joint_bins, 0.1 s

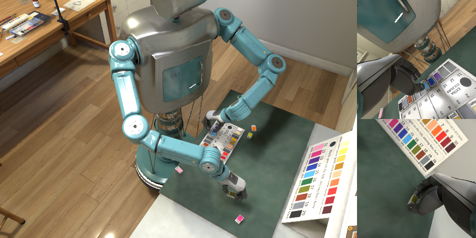R joints 73 21 -77 65 62 -47 8, 628 -79 57, 0 -1 -100, 80 60 -1, 28, tips 15 26 124, 21 69 125, 4 69 125. L joints 72 25 -87 98 103 -80 -85, 328 48 64, 0 -1 -100, 90 44 0, 20, tips 15 -30 124, 21 -65 125, 4 -65 125. Torso joints 295. Base. Camera 964 -546 1102, -56 35 -75, 53 85 1

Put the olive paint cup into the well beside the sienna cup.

128 128 128 128 128 128 128 33 128 131 128 128 126 128 128 127 128 128 128 128 128 128 128 128 63 128 128 128 128 128 128 128 128 128 128 128 128 128
